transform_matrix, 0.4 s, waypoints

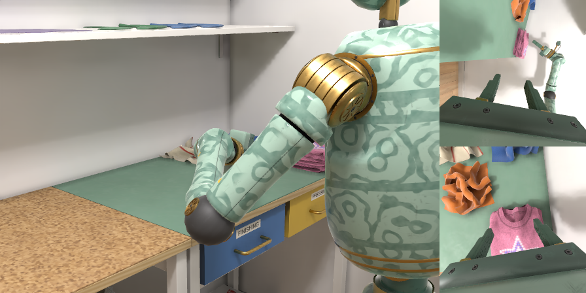R 577 -520 929, 40 -2 -92, 10 -99 6, 85. L 427 -38 944, 9 -94 -33, 0 -33 94, 51. Base. Camera -367 1055 1312, 63 -74 -24, -76 -64 0
right matrix: 0.912 0.097 0.398 0.577 0.112 -0.994 -0.016 -0.520 0.393 0.060 -0.917 0.929; gripper: 0.085
left matrix: 0.996 0.000 0.088 0.427 0.083 -0.332 -0.940 -0.038 0.029 0.943 -0.331 0.944; gripper: 0.051
base: 0.000 0.000 0.000

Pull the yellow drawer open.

right matrix: 0.865 0.258 0.430 0.525 0.295 -0.955 -0.020 -0.494 0.406 0.144 -0.902 0.940; gripper: 0.074
left matrix: 0.996 -0.001 0.088 0.427 0.083 -0.333 -0.939 -0.038 0.030 0.943 -0.331 0.944
